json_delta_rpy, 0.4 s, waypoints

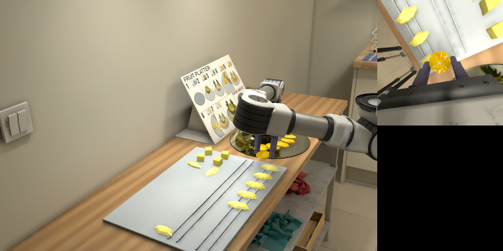R 592 -77 65, 0 25 -97, 97 -25 -6, 51. Base. Camera 128 1129 718, 50 -78 -39, -85 -52 -4

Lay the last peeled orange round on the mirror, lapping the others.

{"arm": {"position": {"x": -24.6, "y": -147.4, "z": -0.1}, "rotation": {"roll": 1.1, "pitch": 1.9, "yaw": -14.0}, "grip": 0.45}, "base": {"forward": -0.1, "left": 0.1, "turn_left": 0.0}}
